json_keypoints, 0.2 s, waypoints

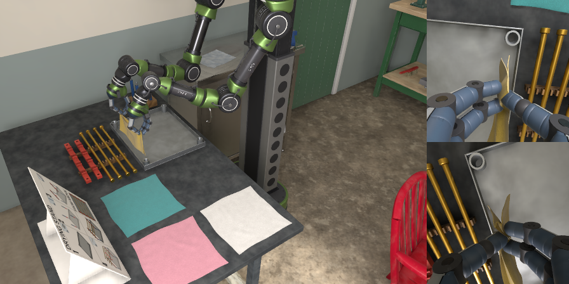R 614 -188 951, -1 0 -100, -98 20 1, 0, tips 0 2 142, 12 15 143, -12 12 145. L 605 9 951, -1 0 -100, 100 -1 -1, 0, tips 0 12 142, 12 -5 143, -12 1 145. Base. Camera 1113 1298 1918, -45 -65 -61, -82 57 0
{"right": {"points": [615.4, -188.1, 1071.1, 624.3, -190.2, 951.1, 604.7, -186.2, 951.2], "thumb": [0.0, 1.9, 142.4], "index": [11.5, 15.2, 143.2], "middle": [-11.5, 12.1, 145.4]}, "left": {"points": [605.5, 9.2, 1071.4, 614.6, 8.6, 951.3, 594.6, 8.9, 951.5], "thumb": [0.0, 11.8, 142.5], "index": [11.5, -4.5, 143.2], "middle": [-11.5, 0.6, 144.8]}, "base": [0.0, 0.0, 0.000]}

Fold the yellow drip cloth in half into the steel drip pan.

{"right": {"points": [630.9, -197.0, 1061.2, 640.3, -199.3, 941.1, 620.7, -195.2, 941.2], "thumb": [0.0, 19.4, 131.2], "index": [11.5, 6.4, 140.2], "middle": [-11.5, -6.2, 138.0]}, "left": {"points": [620.2, 1.2, 1061.5, 630.0, 0.3, 941.5, 610.0, 0.6, 941.5], "thumb": [0.0, -5.5, 134.0], "index": [11.5, 4.5, 138.0], "middle": [-11.5, 17.3, 135.7]}, "base": [0.0, -0.1, 0.000]}
